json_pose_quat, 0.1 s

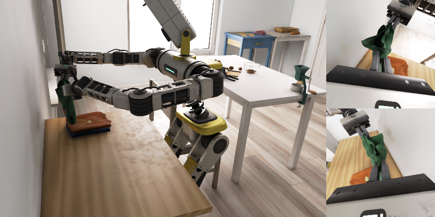R 518 -378 239, 29 86 -42, 95 -29 6, 7. L 518 -232 239, 16 -89 -43, -99 -14 -6, 7. Base. Camera 713 1041 710, -44 -80 -41, -88 47 3
{"right": {"position": [0.518, -0.378, 0.239], "rotation": [0.298, -0.668, -0.514, -0.448], "gripper": 0.007}, "left": {"position": [0.518, -0.232, 0.239], "rotation": [0.330, 0.627, -0.565, 0.422], "gripper": 0.007}, "base": [0.000, 0.000, 0.000]}

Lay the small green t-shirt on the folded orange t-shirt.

{"right": {"position": [0.524, -0.377, 0.237], "rotation": [0.297, -0.668, -0.514, -0.448], "gripper": 0.005}, "left": {"position": [0.519, -0.231, 0.238], "rotation": [0.330, 0.626, -0.566, 0.422], "gripper": 0.004}}
